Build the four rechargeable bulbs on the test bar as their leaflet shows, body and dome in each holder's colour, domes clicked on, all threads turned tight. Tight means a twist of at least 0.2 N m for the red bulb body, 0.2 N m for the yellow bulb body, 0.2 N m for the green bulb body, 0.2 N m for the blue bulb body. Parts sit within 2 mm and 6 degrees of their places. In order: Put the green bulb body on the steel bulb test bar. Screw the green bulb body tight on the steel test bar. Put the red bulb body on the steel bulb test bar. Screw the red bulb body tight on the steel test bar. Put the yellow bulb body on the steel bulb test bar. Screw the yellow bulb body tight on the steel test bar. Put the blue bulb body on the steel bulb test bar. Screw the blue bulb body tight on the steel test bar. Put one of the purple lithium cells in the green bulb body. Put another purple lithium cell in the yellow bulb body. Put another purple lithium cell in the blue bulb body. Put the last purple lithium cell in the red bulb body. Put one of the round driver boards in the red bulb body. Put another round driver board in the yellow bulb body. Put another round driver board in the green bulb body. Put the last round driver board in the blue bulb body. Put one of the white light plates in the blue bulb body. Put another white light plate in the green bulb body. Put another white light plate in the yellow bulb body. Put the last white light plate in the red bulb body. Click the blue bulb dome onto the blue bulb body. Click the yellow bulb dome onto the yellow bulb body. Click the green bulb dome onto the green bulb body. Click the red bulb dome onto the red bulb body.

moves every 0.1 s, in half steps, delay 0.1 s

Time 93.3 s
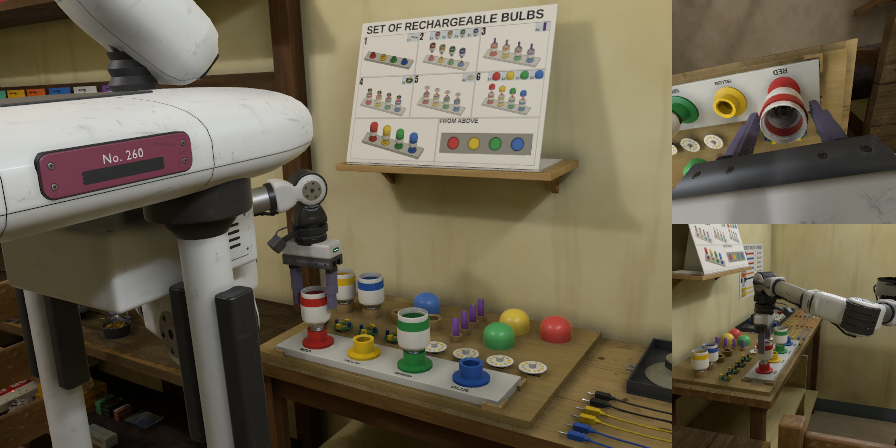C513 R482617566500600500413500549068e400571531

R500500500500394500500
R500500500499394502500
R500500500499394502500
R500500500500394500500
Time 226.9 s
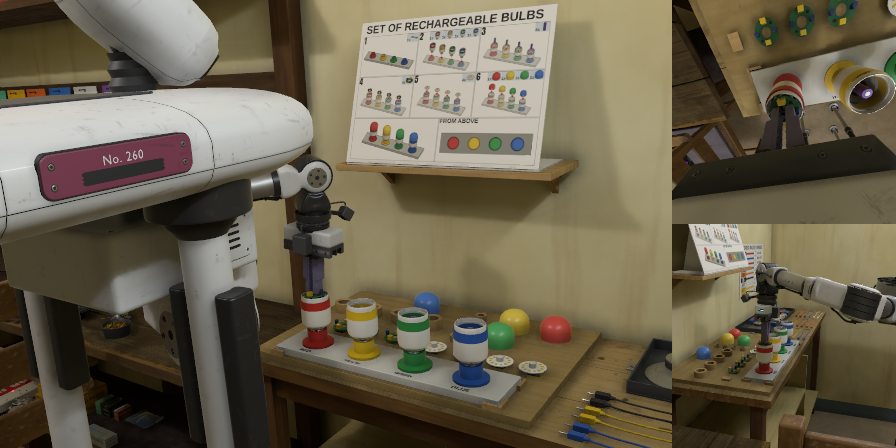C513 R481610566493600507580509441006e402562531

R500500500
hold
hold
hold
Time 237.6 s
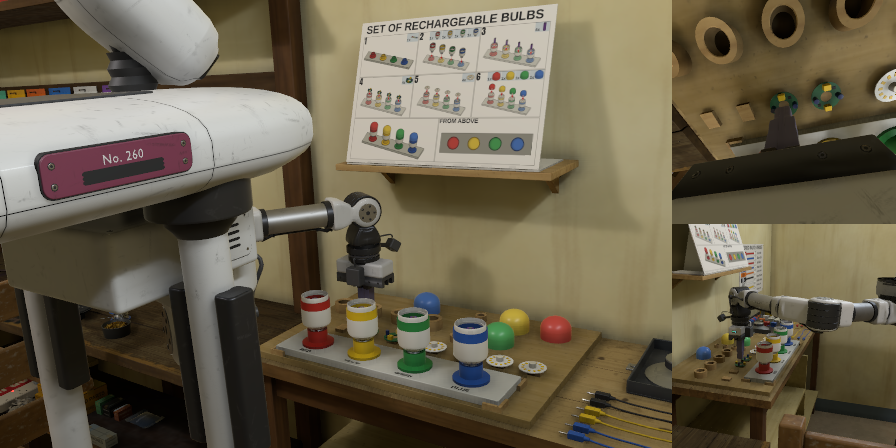C513 R507634580500600500580500440000e426575544

R498524499
Re500510500
hold
hold
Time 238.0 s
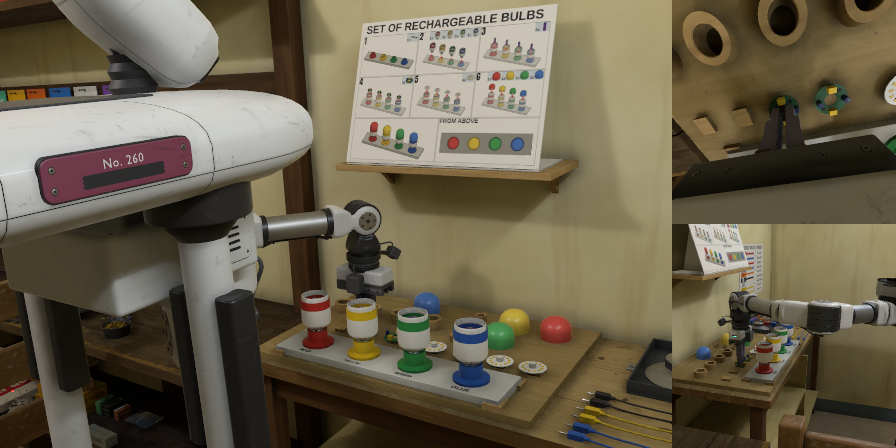C513 R507637580500600500579500439006e426577544

hold
hold
R501474498
R502444494
R509418480
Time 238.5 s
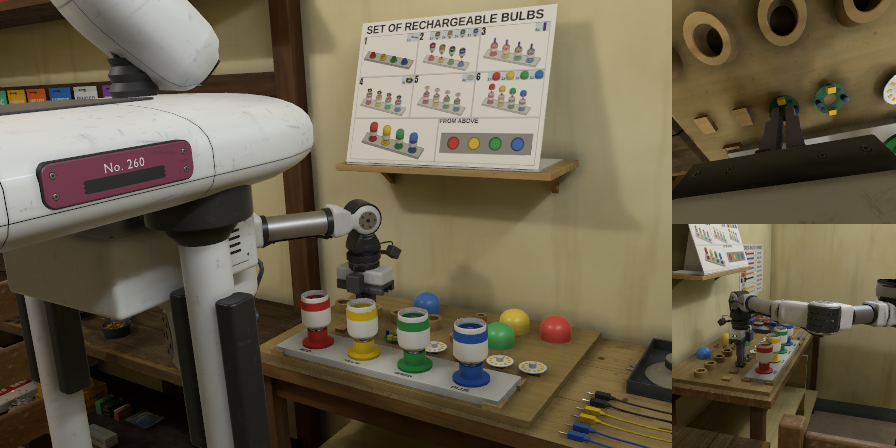C513 R507633580500600500579500439006e426574543

R516410463
R522414442
R529426426499498502500
R534442414
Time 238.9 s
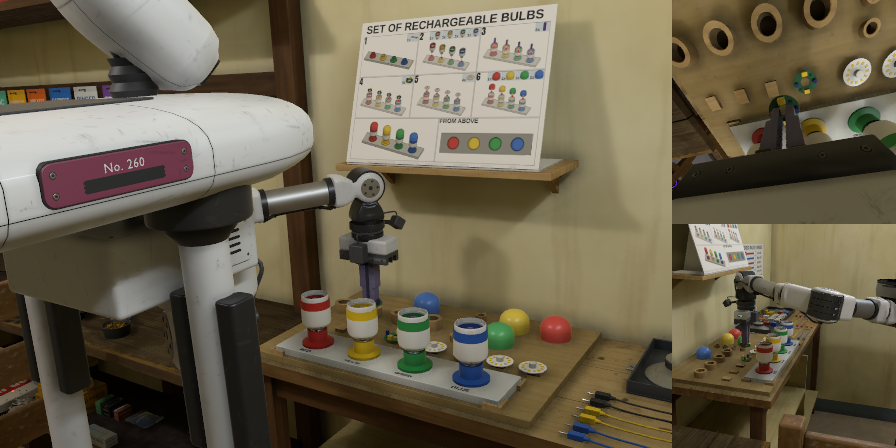C513 R510617573500600500579500439006e426566543

R535456406
R537468401
R538480399
R538490405
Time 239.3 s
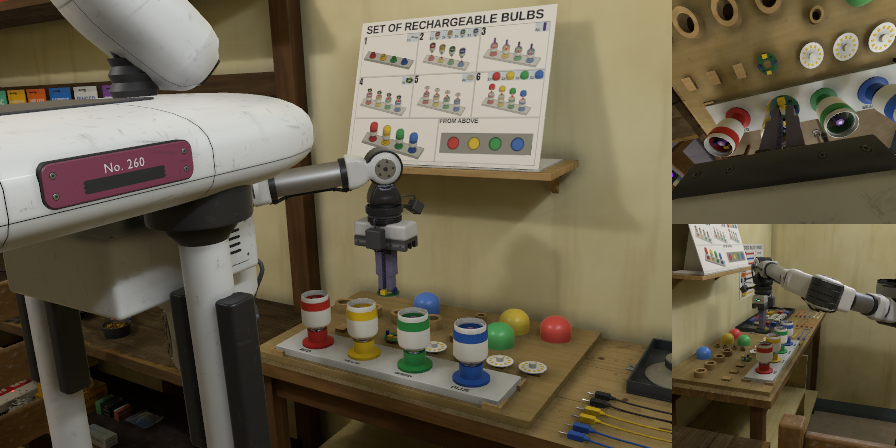C513 R518607553499600501580501440006e430559542

R532500414
R525510437e524502506
R515514459
R509512480
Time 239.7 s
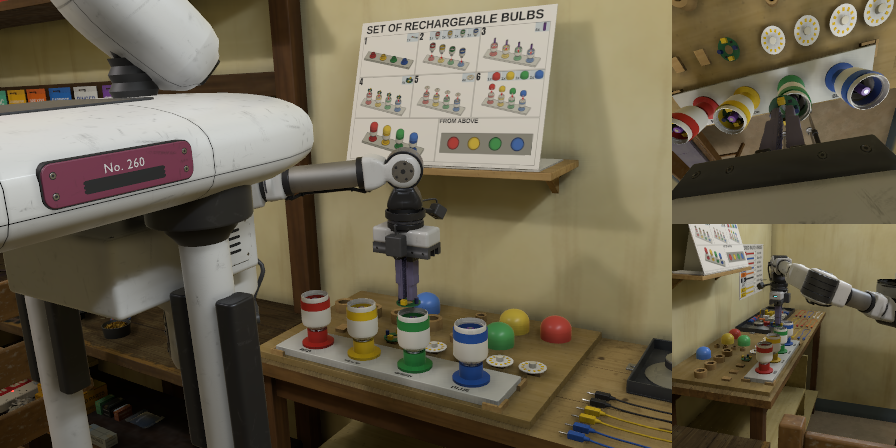C513 R525606536499600501580501440006e436557543

hold
hold
hold
hold
hold
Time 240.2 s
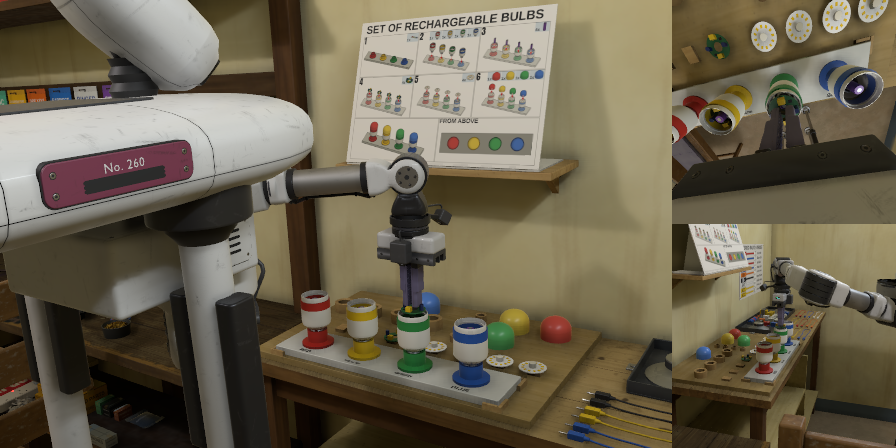C513 R526608533499600500580501440006e438557543

hold
R498510499
R498520499
R497524501
R500524500
R500514500
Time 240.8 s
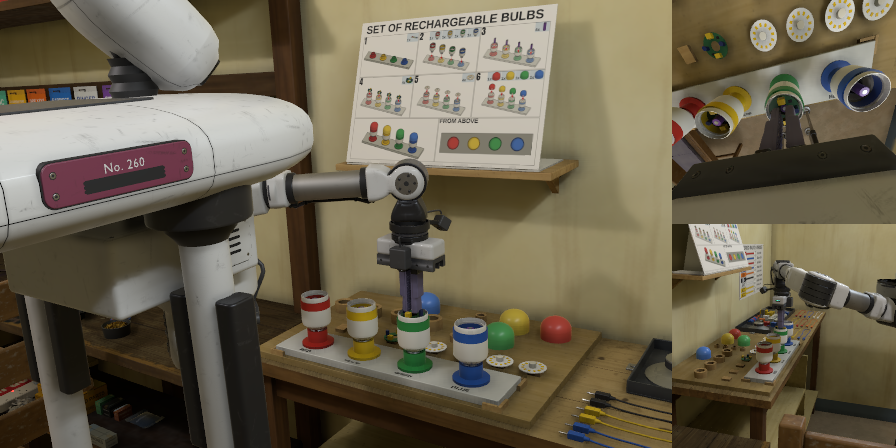C513 R525612533499600500580501440006e437559544

hold
R500500500
hold
R500500500500500500495
hold
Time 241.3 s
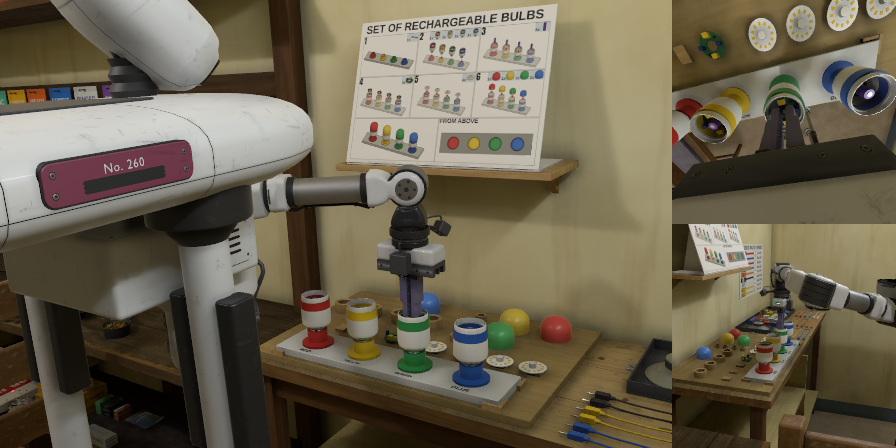C513 R525613533499600500580501440006e437560544

hold
hold
hold
hold
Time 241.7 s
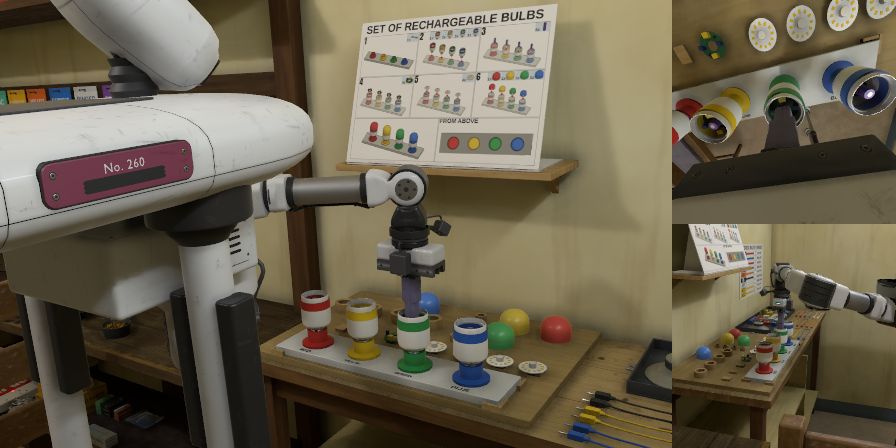C513 R525613533499600500580501440000e437560544

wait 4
R501478503
R500460511
R495466533
R490490559
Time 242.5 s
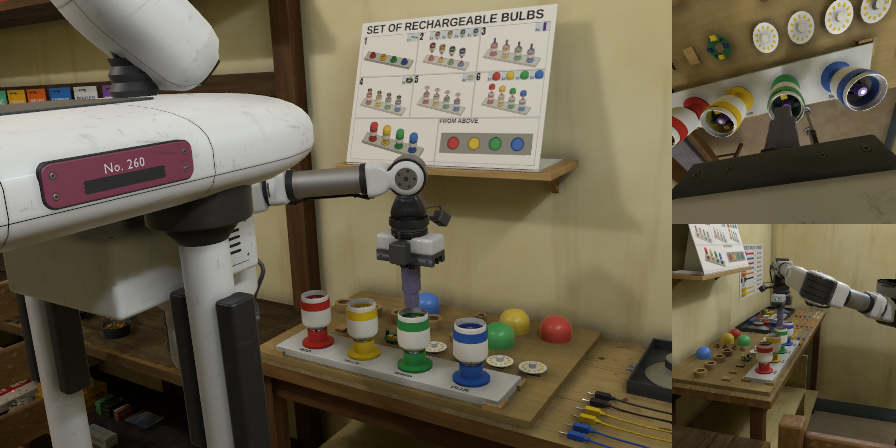C513 R525608535499600500580501440000e437558543

R489522582
R489546593
R487562592
R486568590501500498500
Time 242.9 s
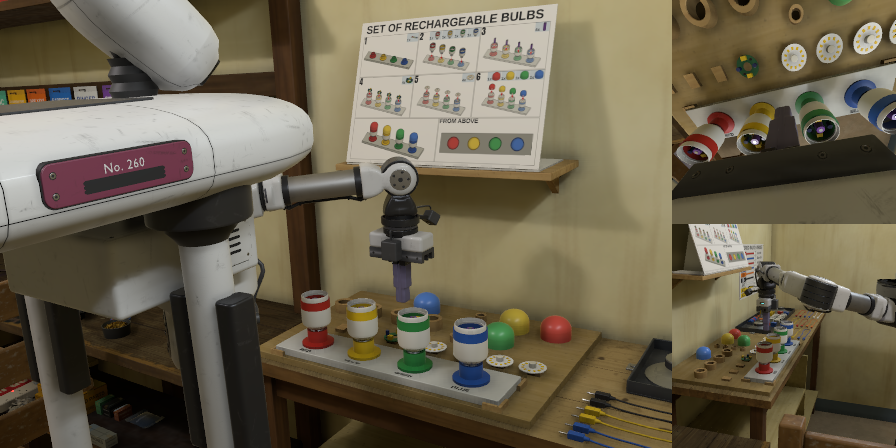C513 R523613552499600500580500440000e435561544

R487572581
R489570571
R494560550
R496546529
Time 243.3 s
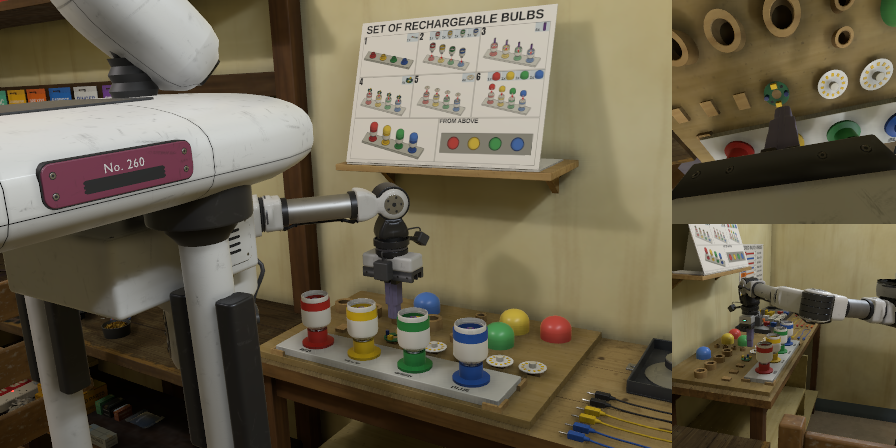C513 R520628569500600499580500440000e434570545

R498524510
R499508502
hold
hold
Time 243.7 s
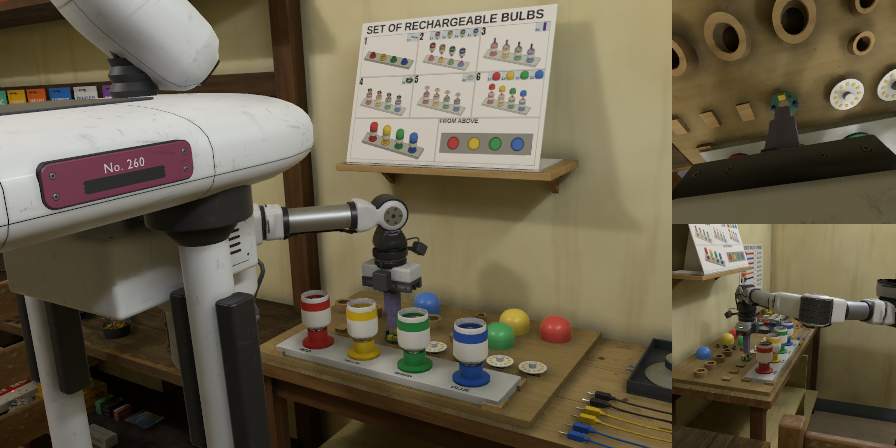C513 R520633571500600500580500440000e434573545

hold
R500514500
R502528501502500501509
R502524501
R500508500500500500500
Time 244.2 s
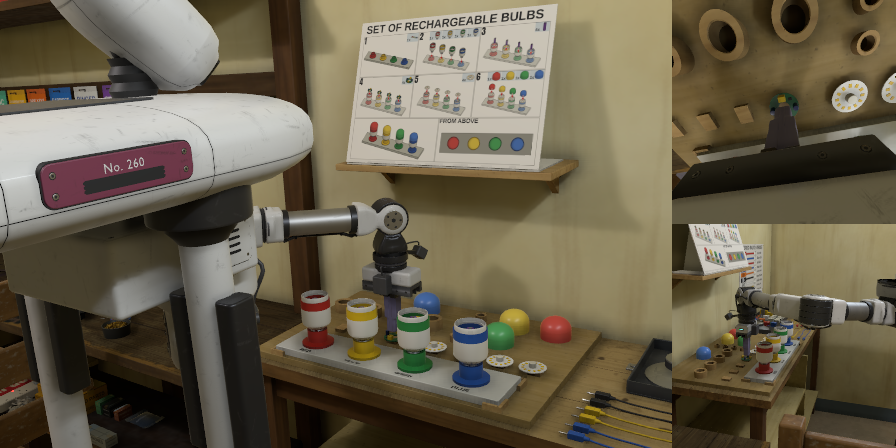C513 R520635571500600500580500440000e434574546

hold
hold
hold
R501474498
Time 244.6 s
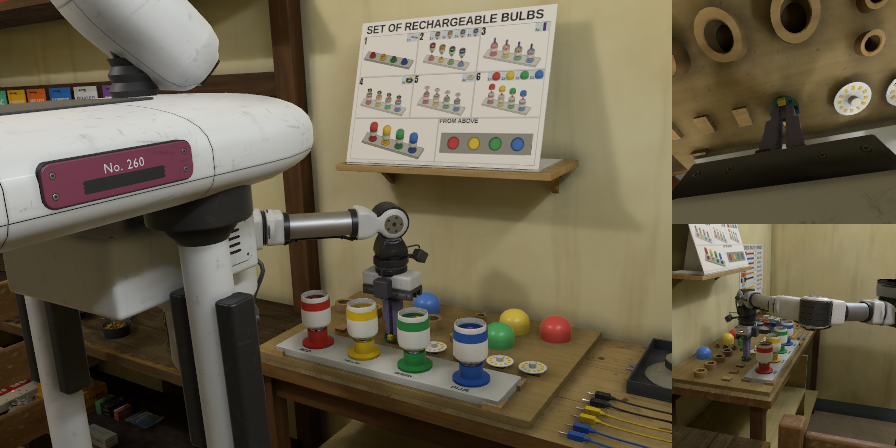C513 R520636571500600500580500440006e434574546

R505446493
R511422479e510466498
R520412463e512462497
R528414444
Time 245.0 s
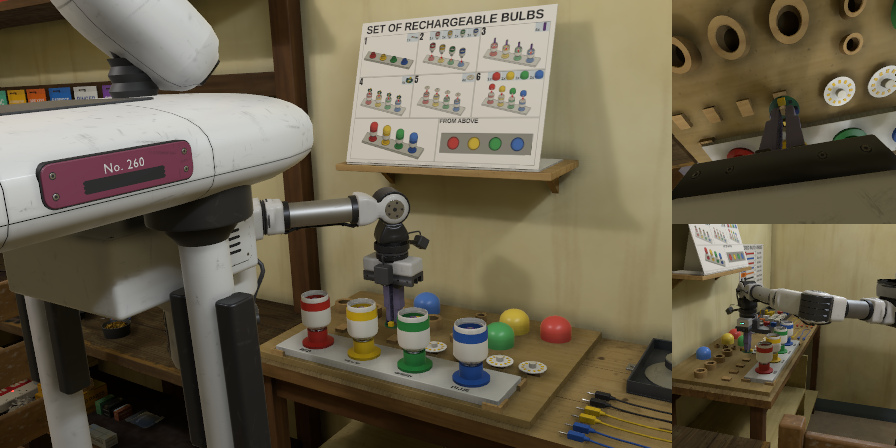C513 R521627569500600500580500440006e435570545

R536424430
R540440419
R543452414
R547462409
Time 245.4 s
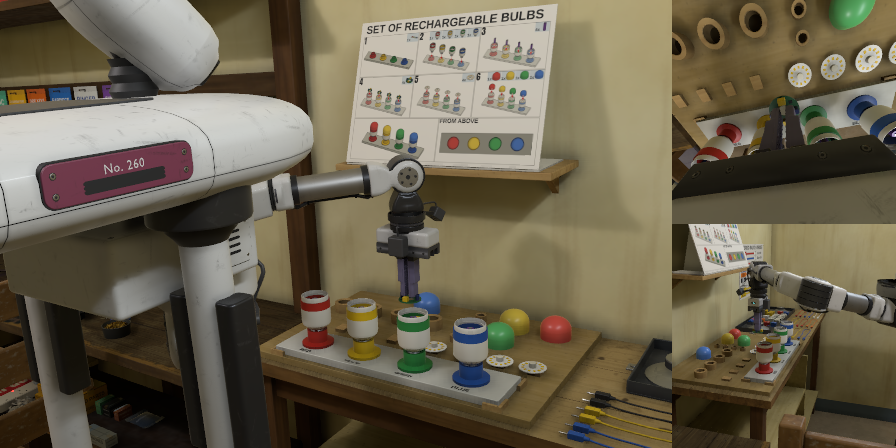C513 R529610553500600501580501440006e442559544

R549468405
R547480403
R547490403498498499500
R546502411
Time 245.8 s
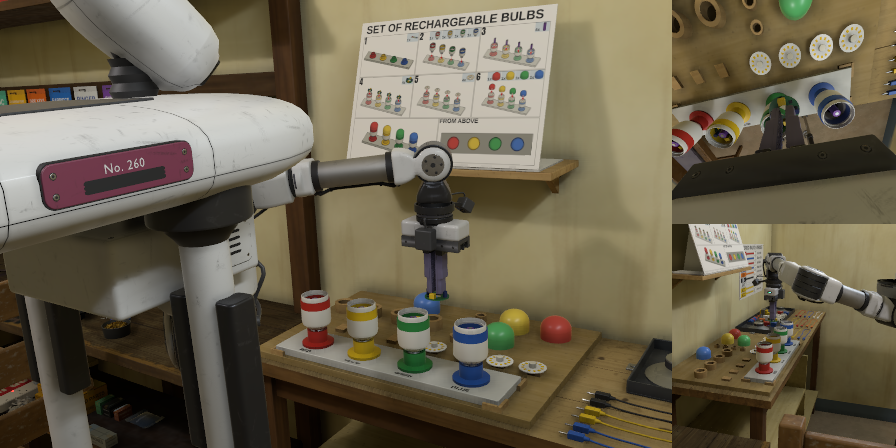C513 R538604535500600501580501440006e450555544

R540510419
R529520443
R517524466
R507518488
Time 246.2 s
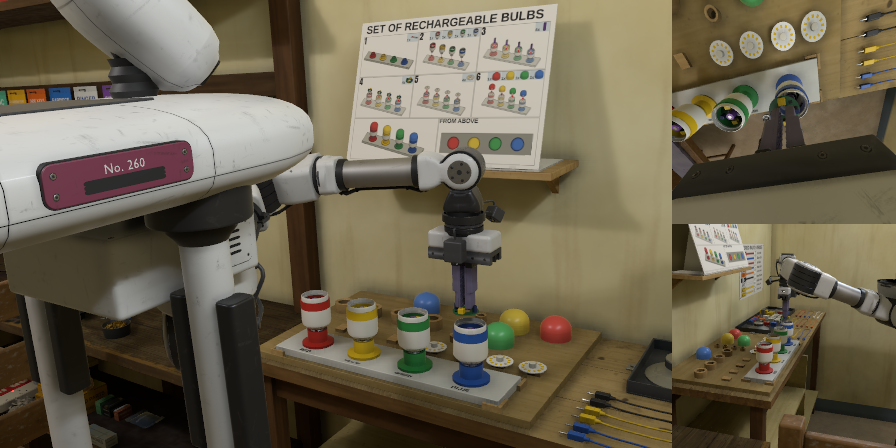C513 R547607518500600500581500441006e462554543

hold
R500500500
hold
hold
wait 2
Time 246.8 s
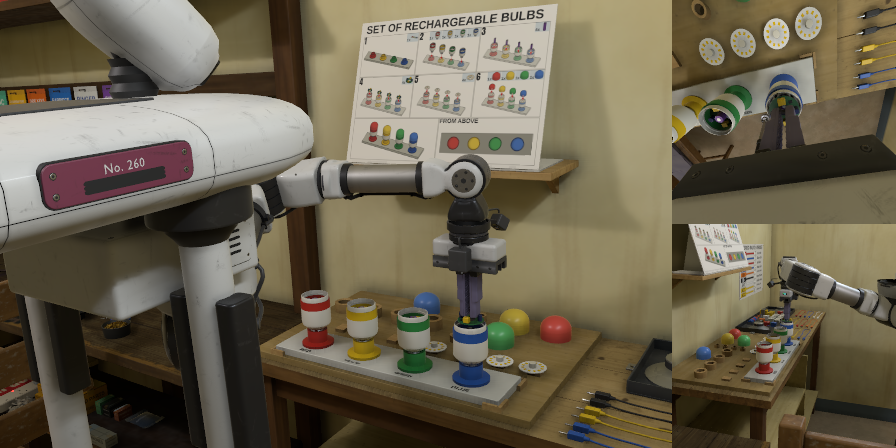C513 R548608517500600500580500441006e462554543

R500510500
R498520499
R498526499
R499524502e502518505
R499514502
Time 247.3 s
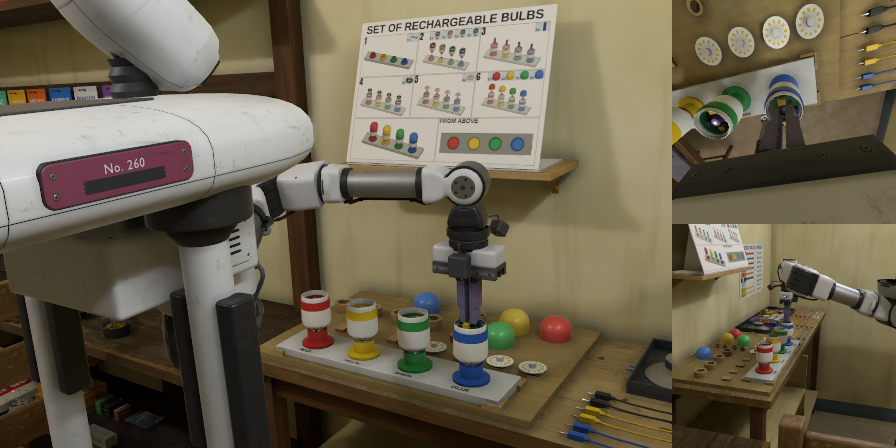C513 R548611517500600500580500441006e462556543

hold
R500500500
hold
R500500500500500500495
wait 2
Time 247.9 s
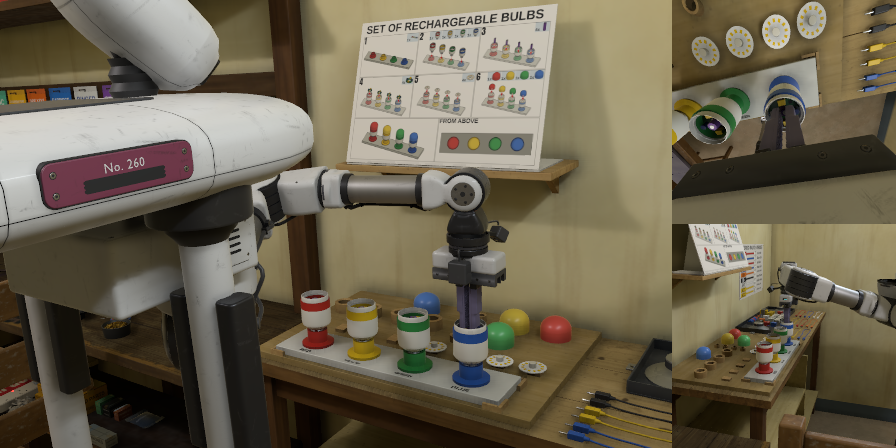C513 R548613517500600500580500441006e462557544

hold
hold
hold
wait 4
R504476502500500500522
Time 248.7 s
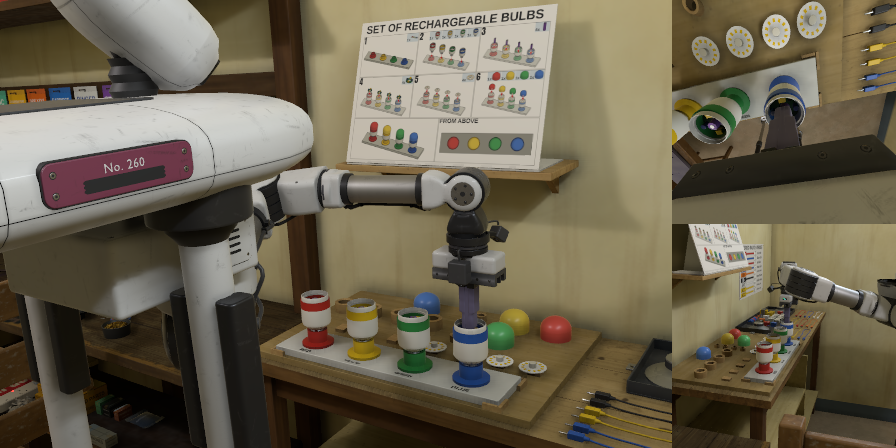C513 R548613517500600500580500441000e462557544

R510456502
R529458508
R551478517
R572512524
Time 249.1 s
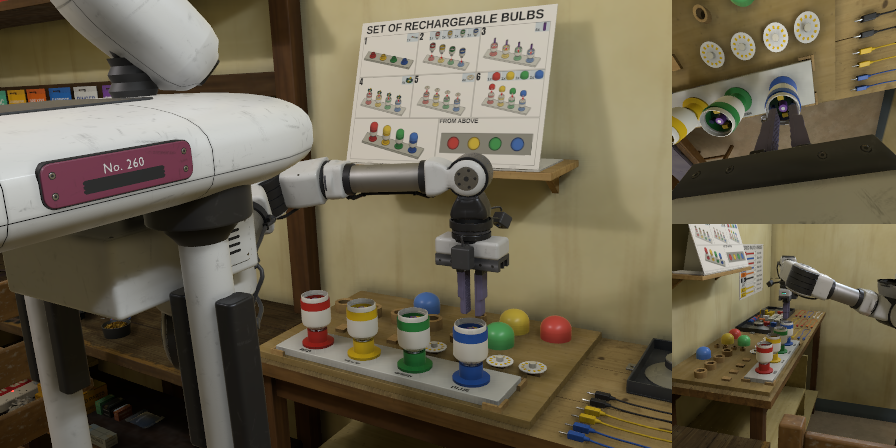C513 R550607518500600500581500441021e464555543

R584540527
R583562529502500501500
R576576526
R562584522
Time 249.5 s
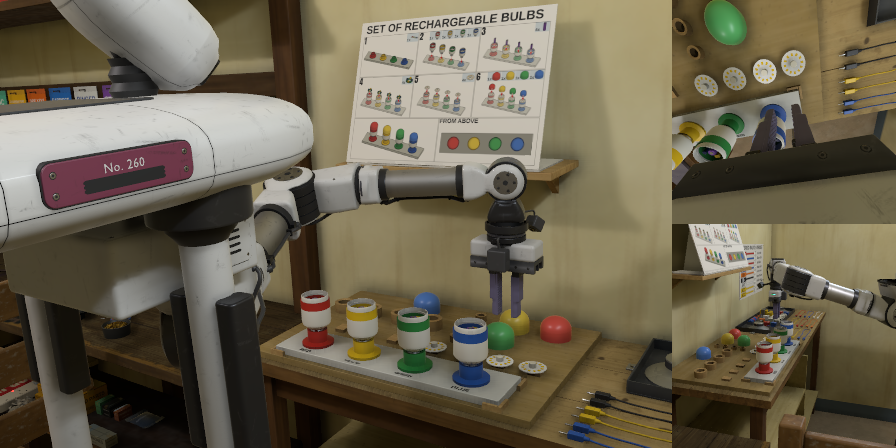C513 R567613524499600500580500441022e479559540

R547584518
R526572511
R511554505501502498500
R504528502
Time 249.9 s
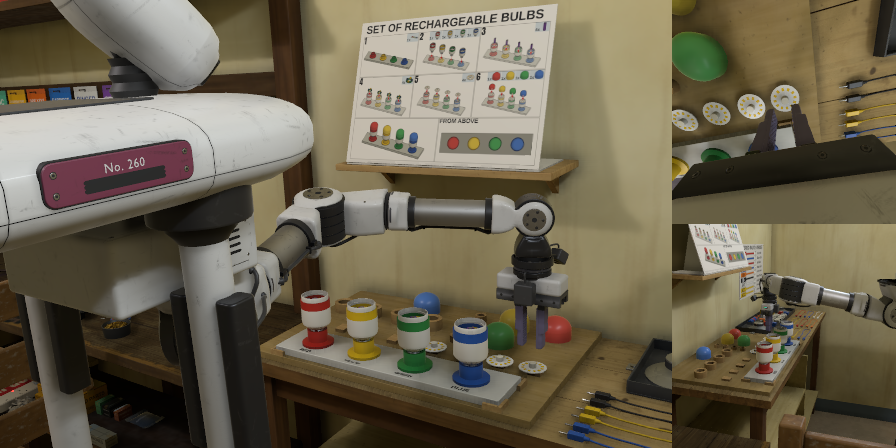C513 R577630527499600500581501441022e489568539

hold
R500502500
hold
hold
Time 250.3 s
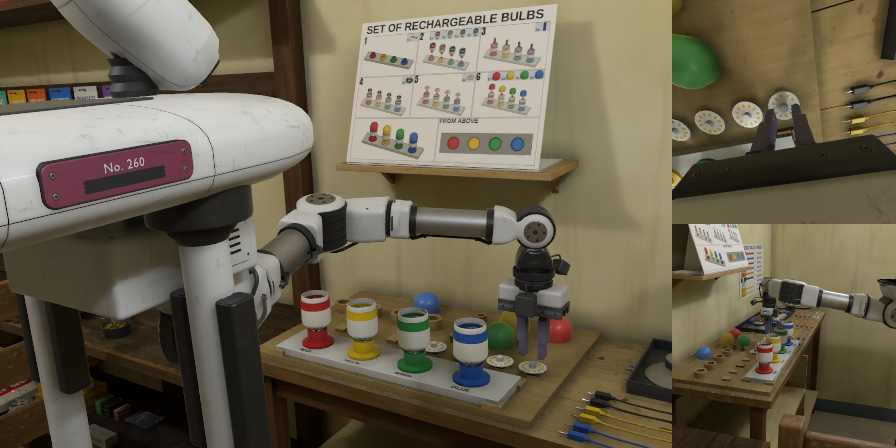C513 R577633527500600500580500440022e489569539

hold
R500510500
R500520500
R499522502
R499518502
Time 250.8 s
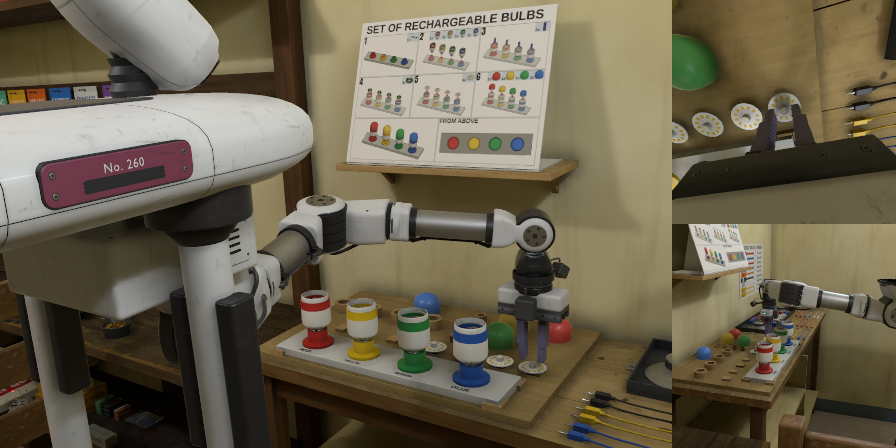C513 R577635528500600500580500440022e489571539

R498512499
hold
hold
R500500500500500500487
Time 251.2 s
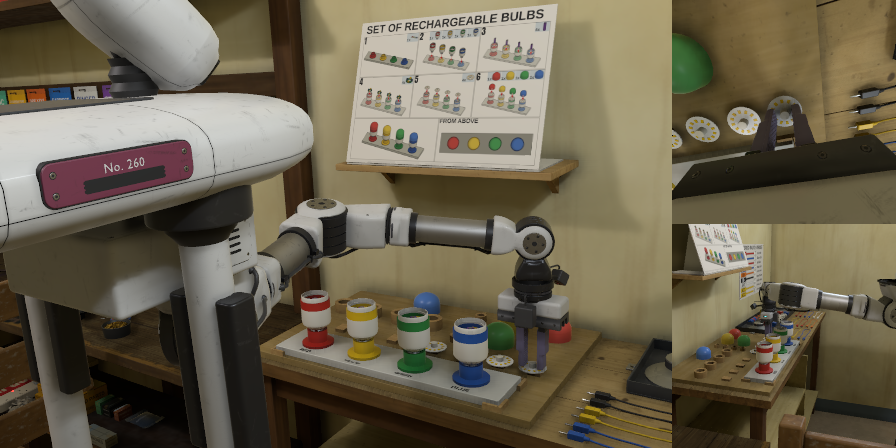C513 R577638528500600500580500440022e489572539

hold
hold
hold
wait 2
R500474500
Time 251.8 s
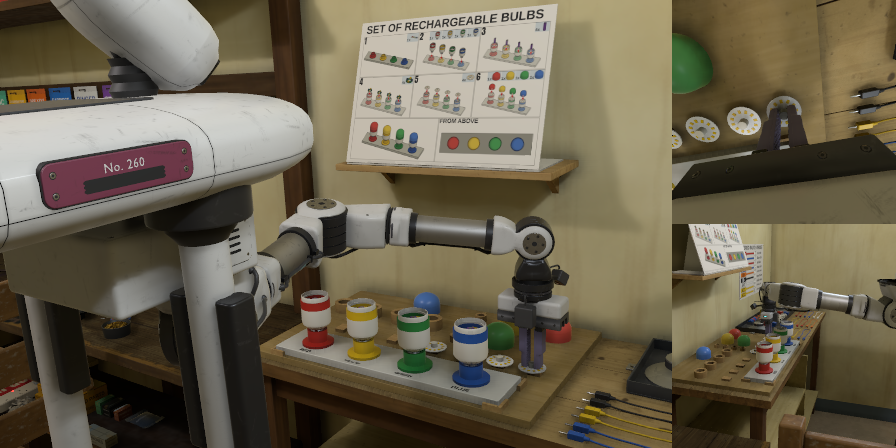C513 R577638528500600500580500440011e489572539

R496444498
R487418495
R477406493
R462404486
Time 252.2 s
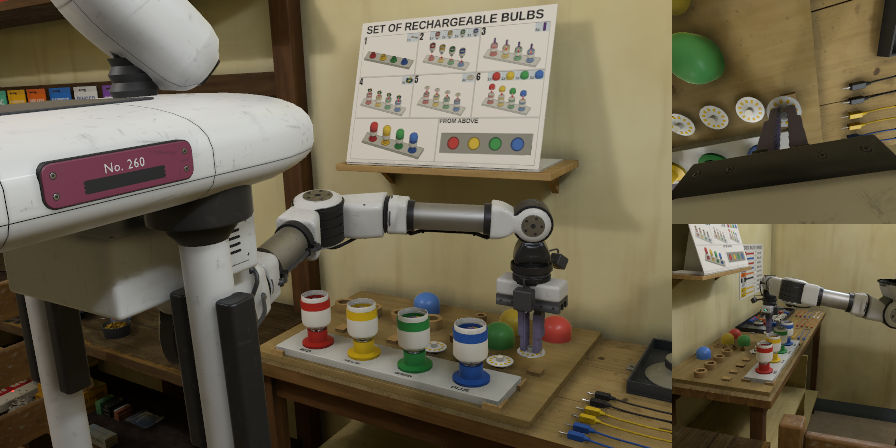C513 R576628527500600500580500440011e487567539

R446412479
R430426475e439464511
R418444472
R415470471
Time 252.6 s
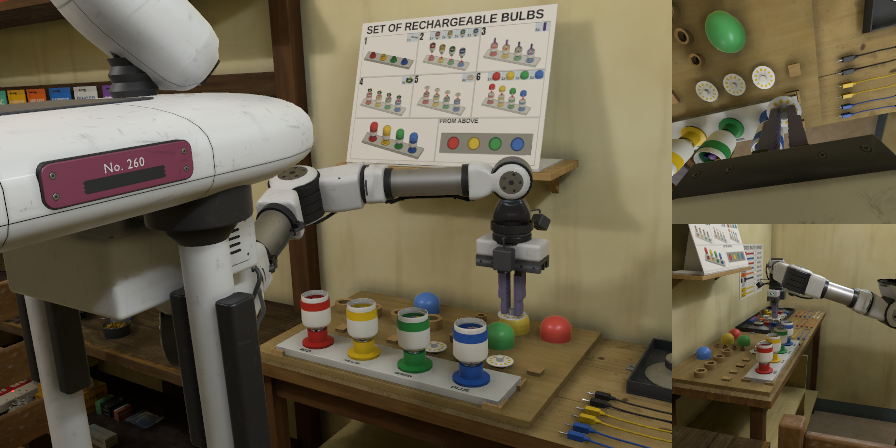C513 R563608522500600501580500440011e473555541

R419494470
R443516480
R468526489
R486522496
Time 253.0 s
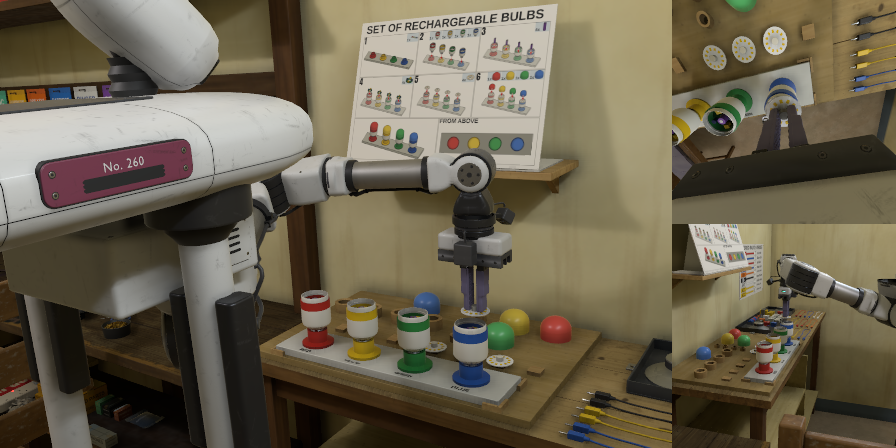C513 R549606517500600501580500440011e464554542

hold
hold
hold
hold
hold
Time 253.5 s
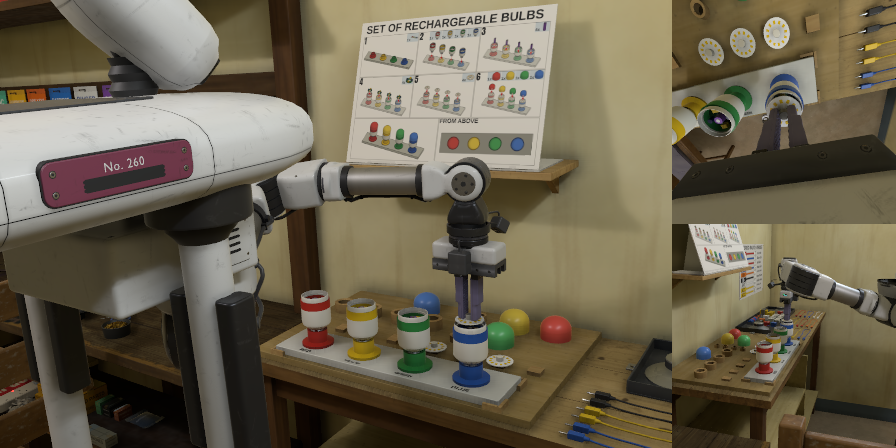C513 R548609517500600501580500440011e462555543

hold
R500506500
R502512501
R502516501
R501514498
R501508498
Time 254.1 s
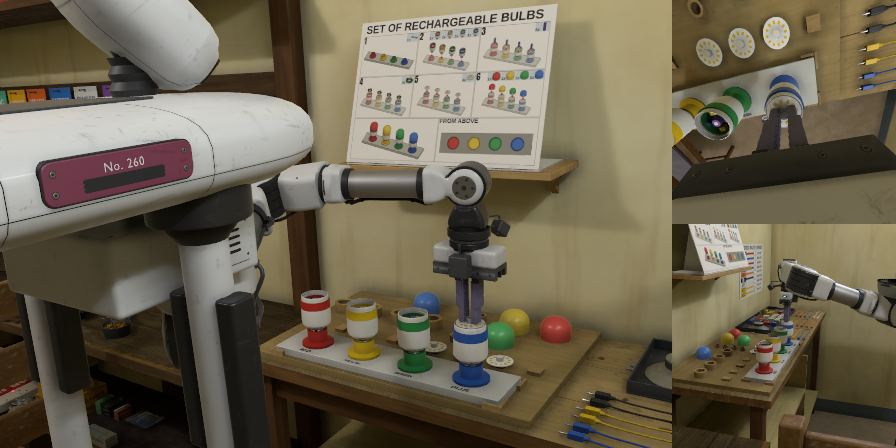C513 R548612517500600501580501440011e463556543

R500502500
hold
hold
R500502500500500500508
hold
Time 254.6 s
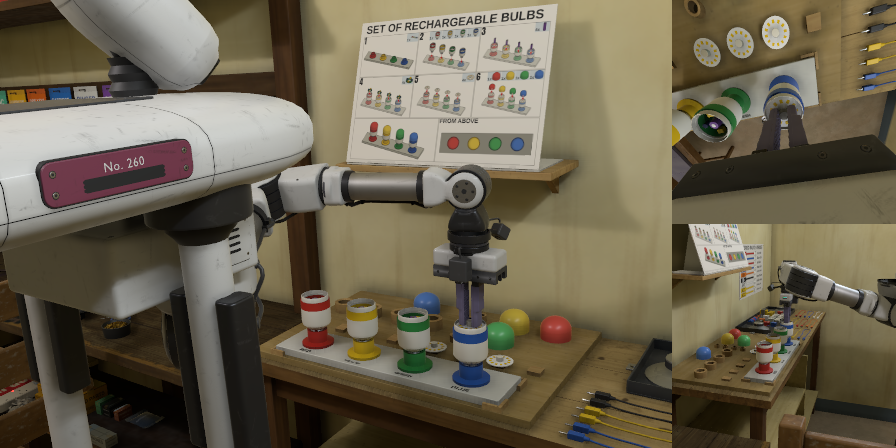C513 R548612517500600501580500440011e463556543

hold
R500500500
hold
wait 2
R502476501500500500503
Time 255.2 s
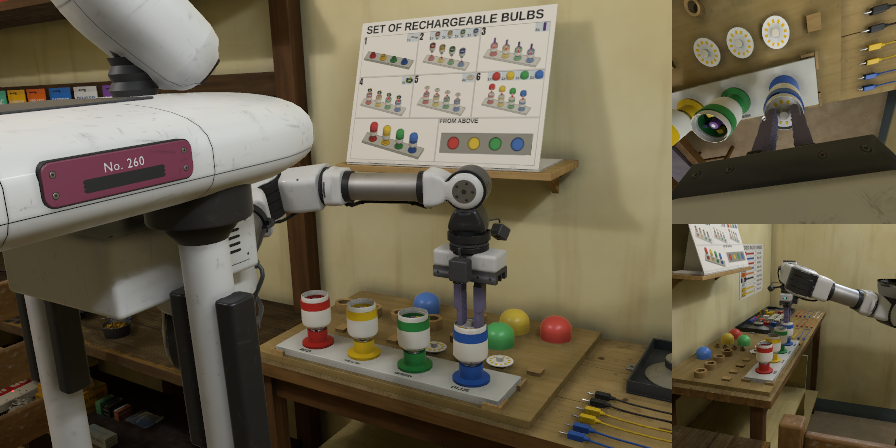C513 R548612517500600500580500440019e463556543

R503452503
R512450512
R522468525
R536510539
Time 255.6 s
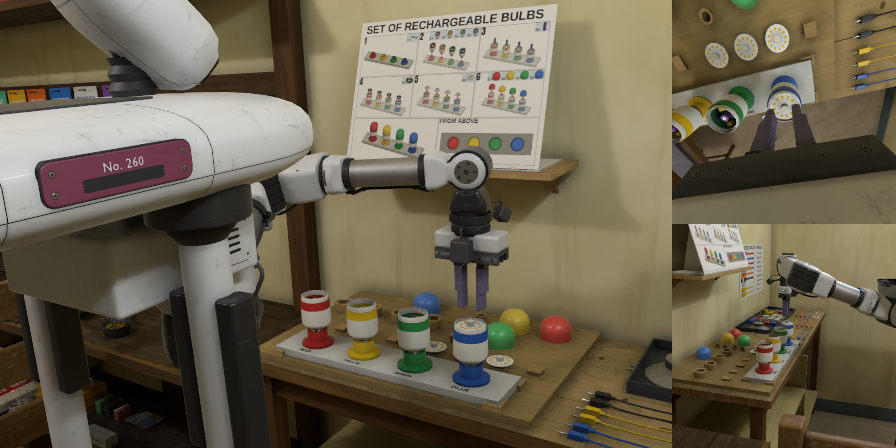C513 R549604519500600501580500440022e463553542

R544548549
R545574552
R544586549
R540592545
